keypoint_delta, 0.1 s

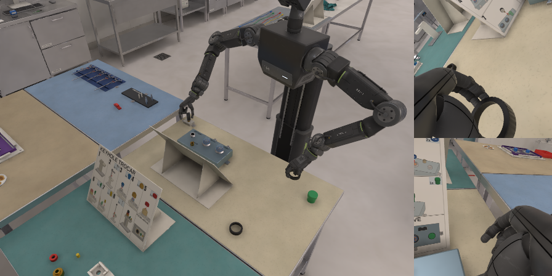R -135 990 1362, 6 89 -46, -99 -1 -14, 32, tips 13 8 104, 13 70 105, 5 37 62, -8 34 55, -18 33 50. L 393 1044 970, 0 100 0, 94 0 33, 52, tips 13 -4 105, 20 -69 105, 6 -69 105, -9 -35 48, -18 -35 44. Base. Camera 1154, -1 64 76, 100 2 0

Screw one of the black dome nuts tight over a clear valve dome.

R495502503501500500501501500t500500500i500501500m500500500r500500500l500500499 L495499503488500494515500504t501479498i499511499m500511498r500500500l501501501 B519466501
